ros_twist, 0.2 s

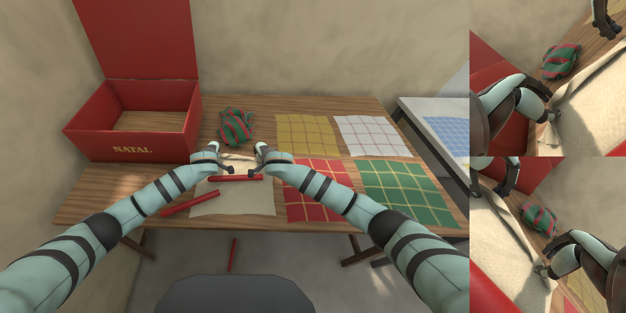R 583 -89 819, 29 5 -96, 94 16 30, 25, tips 13 20 104, 18 58 105, 3 58 105. L 589 72 818, 30 -1 -96, -96 2 -30, 25, tips 13 -21 104, 18 -58 105, 3 -58 105. Base. Head 0 46. Camera 122 0 1395, 63 0 -78, 0 -100 0

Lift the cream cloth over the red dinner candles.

right_twist: {linear: {x: 0.031, y: -0.010, z: 0.002}, angular: {x: 0.00, y: 0.00, z: 0.00}}
right_gripper: {position: 0.024}
right_thumb: {thumb_x: 0.000, thumb_y: 0.000, thumb_z: 0.000}
right_index: {index_x: 0.000, index_y: 0.000, index_z: 0.000}
right_middle: {middle_x: 0.000, middle_y: 0.000, middle_z: 0.000}
left_twist: {linear: {x: 0.029, y: 0.013, z: 0.002}, angular: {x: 0.00, y: 0.00, z: 0.00}}
left_gripper: {position: 0.025}
left_thumb: {thumb_x: 0.000, thumb_y: 0.000, thumb_z: 0.000}
left_index: {index_x: 0.000, index_y: 0.000, index_z: 0.000}
left_middle: {middle_x: 0.000, middle_y: 0.000, middle_z: 0.000}
cmd_vel: {linear: {x: 0.000, y: 0.000}, angular: {z: 0.00}}
head: {pan: 0.00, tilt: 0.00}
